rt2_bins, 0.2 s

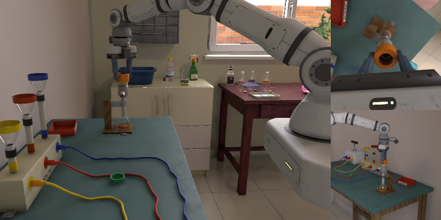R 658 -407 230, 0 0 -100, -73 -68 0, 51. Camera 420 706 398, 5 -96 -26, -100 -6 1

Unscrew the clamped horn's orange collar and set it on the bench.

0 122 125 141 128 128 127 164
